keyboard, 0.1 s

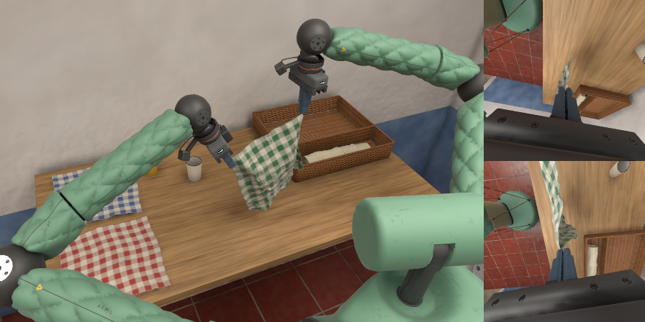R 196 587 975, 0 100 0, -51 0 86, 1. L -7 694 852, 44 88 20, -41 0 91, 2. Base. Camera 1019, 2 63 78, 100 -4 0

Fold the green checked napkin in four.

R> d2 f6 s3 e1 L> a3 r5 s2 k1 j2 x1
